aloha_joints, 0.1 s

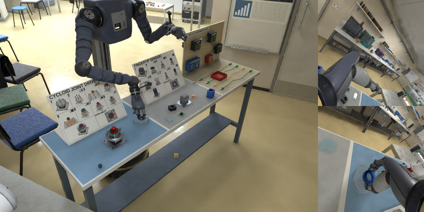R joints 42 40 -88 95 10 -75 109, 484 -225 49, 0 0 -100, 84 -54 0, 41, tips 15 20 124, 24 76 125, 6 76 125, -10 40 60, -21 40 54. L joints -9 32 8 138 58 -37 71, 461 166 465, 35 -93 -7, -94 -35 -6, 96, tips 15 12 123, 21 -106 124, 4 -106 125, -13 -107 122, -28 -104 102. Torso joints 935. Base. Camera 1333 -1154 963, -50 66 -56, 79 61 1
[-0.163, 0.552, 0.136, 2.405, 1.006, -0.639, 1.232, 1.00, 0.015, 0.012, 0.123, 0.021, -0.106, 0.124, 0.004, -0.106, 0.125, -0.013, -0.107, 0.122, -0.028, -0.104, 0.102, 0.742, 0.701, -1.540, 1.660, 0.181, -1.307, 1.905, 0.43, 0.015, 0.020, 0.124, 0.024, 0.076, 0.125, 0.006, 0.076, 0.125, -0.010, 0.040, 0.060, -0.021, 0.040, 0.054, 0.935, 0.000, 0.000, 0.000]

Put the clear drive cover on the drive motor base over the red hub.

[-0.164, 0.553, 0.137, 2.406, 1.007, -0.638, 1.232, 1.00, 0.015, 0.012, 0.123, 0.021, -0.106, 0.124, 0.004, -0.106, 0.125, -0.013, -0.107, 0.122, -0.028, -0.104, 0.102, 0.745, 0.706, -1.537, 1.671, 0.185, -1.314, 1.902, 0.27, 0.016, 0.036, 0.121, 0.023, 0.067, 0.124, 0.006, 0.068, 0.123, -0.010, 0.040, 0.058, -0.021, 0.040, 0.053, 0.935, 0.000, 0.000, 0.000]
